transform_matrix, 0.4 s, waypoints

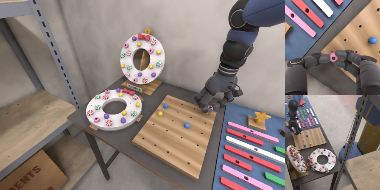R 869 -217 852, 1 1 -100, -58 82 0, 11, tips 0 -17 157, 15 16 160, -15 16 160. Base. Camera 366 -138 1263, 70 34 -62, 43 -90 -1
matrix: -0.817 -0.576 0.012 0.869 -0.576 0.817 0.007 -0.217 -0.014 -0.001 -1.000 0.852; gripper: 0.011; thumb: 0.000 -0.017 0.157; index: 0.015 0.016 0.160; middle: -0.015 0.016 0.160
base: 0.000 0.000 0.000

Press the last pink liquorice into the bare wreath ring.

matrix: -0.820 -0.572 0.011 0.855 -0.572 0.820 0.004 -0.160 -0.011 -0.003 -1.000 0.876; gripper: 0.000; thumb: 0.000 -0.009 0.153; index: 0.015 0.007 0.155; middle: -0.015 0.007 0.155
